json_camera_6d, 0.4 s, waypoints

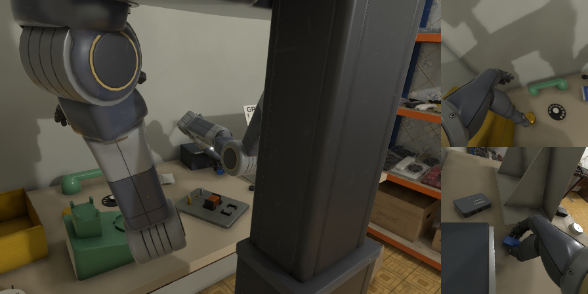R -2 80 1149, -5 79 61, 100 4 3, 17, tips 15 31 124, 24 63 126, 7 64 125, -10 40 61, -21 40 55. L -334 -41 755, -20 76 62, 76 52 -39, 96, tips 15 12 123, 21 -106 124, 4 -106 125, -13 -107 122, -28 -104 102. Base. Camera 489, 5 -94 -34
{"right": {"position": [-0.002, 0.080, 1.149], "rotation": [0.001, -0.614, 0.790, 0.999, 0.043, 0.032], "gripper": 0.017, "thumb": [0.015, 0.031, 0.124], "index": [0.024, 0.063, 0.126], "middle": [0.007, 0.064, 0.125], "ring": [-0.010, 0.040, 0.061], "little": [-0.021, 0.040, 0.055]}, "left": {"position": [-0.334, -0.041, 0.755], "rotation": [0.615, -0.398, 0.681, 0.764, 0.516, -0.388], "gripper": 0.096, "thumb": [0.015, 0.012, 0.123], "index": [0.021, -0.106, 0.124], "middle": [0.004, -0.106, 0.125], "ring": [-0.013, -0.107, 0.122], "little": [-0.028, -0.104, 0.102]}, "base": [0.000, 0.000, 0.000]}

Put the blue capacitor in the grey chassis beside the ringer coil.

{"right": {"position": [-0.001, 0.065, 1.142], "rotation": [-0.012, -0.617, 0.787, 0.998, 0.037, 0.044], "gripper": 0.002, "thumb": [0.017, 0.049, 0.119], "index": [0.023, 0.053, 0.123], "middle": [0.006, 0.055, 0.122], "ring": [-0.010, 0.041, 0.058], "little": [-0.021, 0.040, 0.053]}, "left": {"position": [-0.334, -0.041, 0.756], "rotation": [0.615, -0.398, 0.681, 0.764, 0.516, -0.388], "gripper": 0.096, "thumb": [0.015, 0.012, 0.123], "index": [0.021, -0.106, 0.124], "middle": [0.004, -0.106, 0.125], "ring": [-0.013, -0.107, 0.122], "little": [-0.028, -0.104, 0.102]}, "base": [0.000, 0.000, 0.000]}
